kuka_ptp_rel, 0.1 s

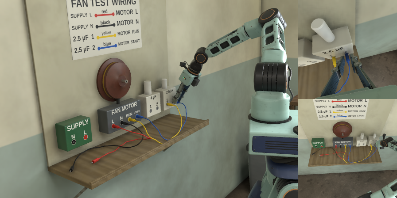R joints 98 59 65 103 -77 31 25, 465 -457 108, 50 -21 -84, -40 -92 0, 23. Torso joints 405. Camera 96 1273 588, 28 -92 -26, -96 -28 -5

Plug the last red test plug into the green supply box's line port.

PTP_REL {A1 1.05, A2 -1.02, A3 0.93, A4 1.38, A5 0.84, A6 0.10, A7 -0.45}
